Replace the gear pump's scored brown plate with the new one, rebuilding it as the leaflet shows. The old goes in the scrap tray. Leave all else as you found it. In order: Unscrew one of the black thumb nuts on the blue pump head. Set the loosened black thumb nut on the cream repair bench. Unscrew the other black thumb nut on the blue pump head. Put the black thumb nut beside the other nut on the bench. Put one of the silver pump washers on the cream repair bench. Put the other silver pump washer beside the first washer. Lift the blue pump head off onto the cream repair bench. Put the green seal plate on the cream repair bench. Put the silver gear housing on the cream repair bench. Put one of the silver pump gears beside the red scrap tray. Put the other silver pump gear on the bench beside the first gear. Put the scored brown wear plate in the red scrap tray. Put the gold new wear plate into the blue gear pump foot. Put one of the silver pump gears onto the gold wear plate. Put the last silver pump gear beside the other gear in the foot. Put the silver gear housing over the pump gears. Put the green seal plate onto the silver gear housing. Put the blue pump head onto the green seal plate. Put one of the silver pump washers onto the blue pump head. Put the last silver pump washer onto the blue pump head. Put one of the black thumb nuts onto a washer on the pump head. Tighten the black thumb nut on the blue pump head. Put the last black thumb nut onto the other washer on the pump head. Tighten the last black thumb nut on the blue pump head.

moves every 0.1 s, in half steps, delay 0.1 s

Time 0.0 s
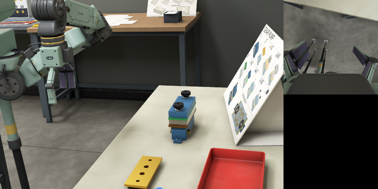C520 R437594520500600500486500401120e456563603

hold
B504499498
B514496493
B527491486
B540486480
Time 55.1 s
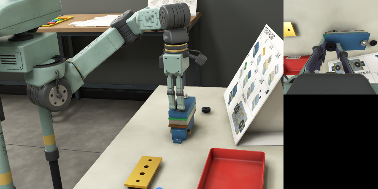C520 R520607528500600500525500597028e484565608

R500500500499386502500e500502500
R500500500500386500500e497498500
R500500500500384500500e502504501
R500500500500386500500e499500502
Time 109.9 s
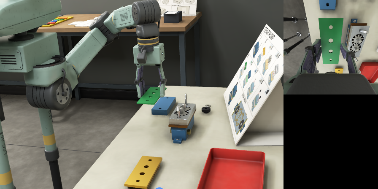C520 R501608551501600500595499470055e462569630

R496590502
R498580499
R498562499
R500542500
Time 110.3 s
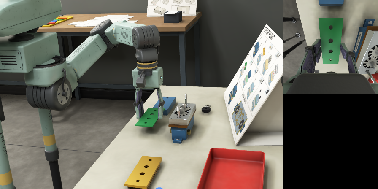C520 R499628552500600500595500470055e462578634

R500526500
R500512500
R500504500
hold
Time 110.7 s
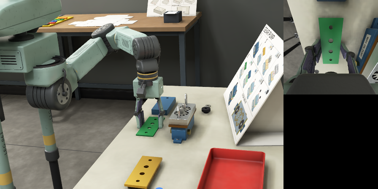C520 R499633552500600500595500469055e463580634

hold
R500502500500500500511
hold
hold
R500500500
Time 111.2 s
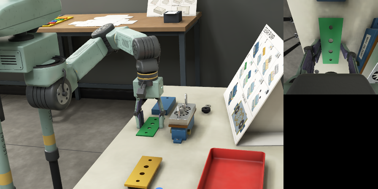C520 R499633552500600500595500470062e463580634

R500488500
R500468500
R500442500
R500420500
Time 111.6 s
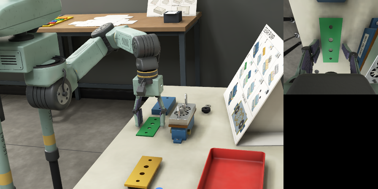C520 R499630552500600500595500470066e462579634

R504402498500500500504
R511398496
R530404487
R555422473
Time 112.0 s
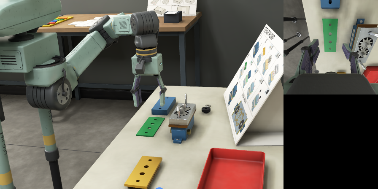C520 R500612552500600500595500470070e462571631

R577450463e552462444
R592476456e560474440
R588506458e557492447
R569536467
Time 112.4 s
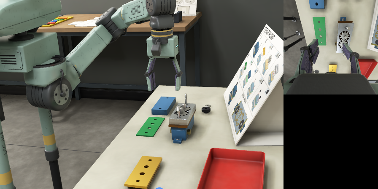C520 R514600545499600500595501469070e471563620

R546552479
R522552491
R506540499
hold
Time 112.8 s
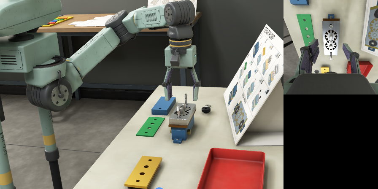C520 R524609540499600500595501469070e479567616

hold
R500500500
hold
R500506500
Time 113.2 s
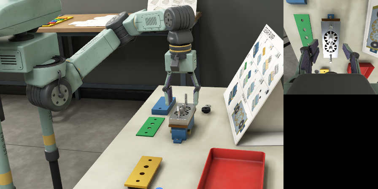C520 R524611540500600500595500469070e479568616

R500518500
R500528500
R500532500
R500530500
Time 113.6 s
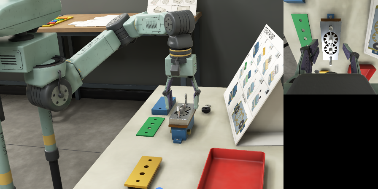C520 R524616540500600500595500469070e479570617

R500526500
R500520500
R500510500
hold
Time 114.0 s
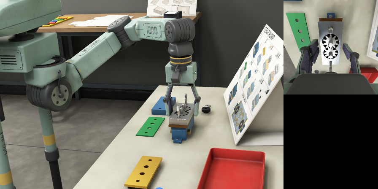C520 R524620540500600500595500470070e480571617

hold
R500500500500500500476
hold
hold
hold
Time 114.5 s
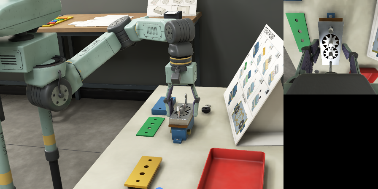C520 R524620540500600500595500470059e480572618

hold
hold
hold
hold
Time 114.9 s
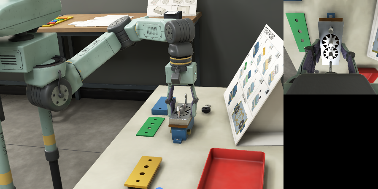C520 R524620540500600500595500470056e480572618

hold
hold
R500480500
R500462500
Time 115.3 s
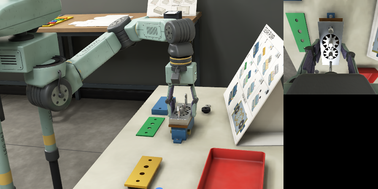C520 R524620540500600500595500470055e480572618

R500448500
R500446500
R498442499
R494442495
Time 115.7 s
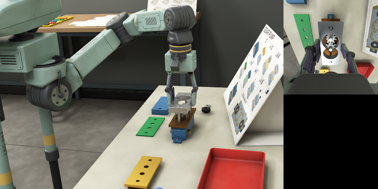C520 R524607540500600500595500470055e479566615

R467450478
R438462459
R416480445e502486487
R405492440e515500484
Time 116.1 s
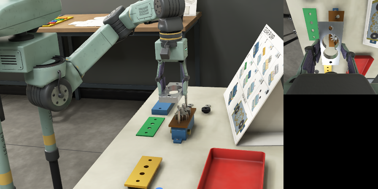C520 R516600534501600500595500470055e477562613

R402500437
R402504437e523498472
R409518442e533510469
R421538449e536518472
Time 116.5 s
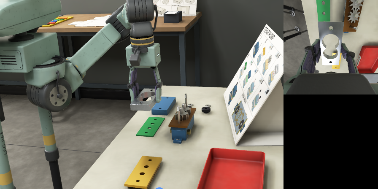C520 R495600522501600501595499470055e480561609

R445562464e544542478
R467580478e540552487
R486590489
R495592496
